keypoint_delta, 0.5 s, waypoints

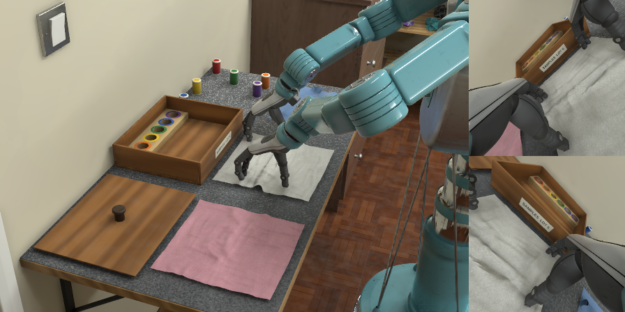R 99 820 1414, 15 99 -5, -92 16 35, 92, tips 15 -5 125, 21 99 125, 4 104 125. L 79 818 1220, 0 100 0, 93 0 -36, 90, tips 15 6 124, 21 -99 125, 4 -99 125. Base. Camera 845, 1 53 85, 100 -1 0

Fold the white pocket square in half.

R521489497484509505491495503t500500500i500500500m500496500 L496500502506499500497499503t499500500i500500501m500499499 B500500500
